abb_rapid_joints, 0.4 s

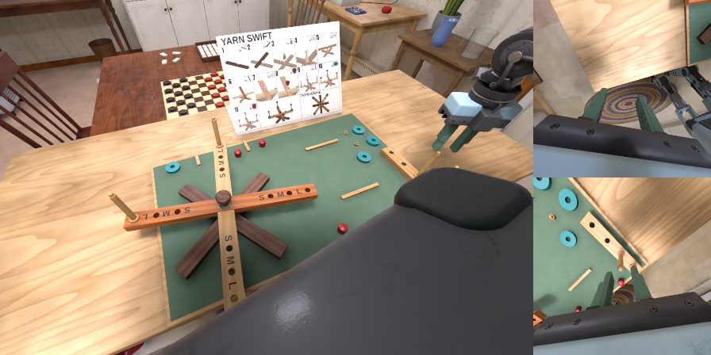R joints 116 108 -87 110 -89 93 -141, 292 -600 954, 0 0 -100, -62 -79 0, 30. L joints 109 67 -57 116 99 -115 11, 415 354 1065, 0 0 -100, -63 -77 0, 50. Torso joints 411. Base. Head -30 51. Camera 177 -38 1311, 54 -32 -78, -51 -86 0
T_ROB_R: MoveAbsJ [116.0,108.5,-86.6,109.8,-88.9,93.2,-140.6], vmax, fine, tool0;
T_ROB_R: g_MoveTo 30.2;
T_ROB_L: MoveAbsJ [108.6,67.0,-56.7,116.2,99.5,-114.7,11.1], vmax, fine, tool0;
T_ROB_L: g_MoveTo 50.4;
Set_torso [411.5];
Set_base [0.0,0.0,0.0];
Set_head [-30.3,51.3];

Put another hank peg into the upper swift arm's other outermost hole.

T_ROB_R: MoveAbsJ [115.6,108.3,-94.2,109.4,-91.3,84.9,-140.8], vmax, fine, tool0;
T_ROB_L: MoveAbsJ [109.0,67.0,-56.5,116.2,99.7,-115.0,11.3], vmax, fine, tool0;
Set_torso [409.6];
Set_base [-0.1,0.0,0.0];
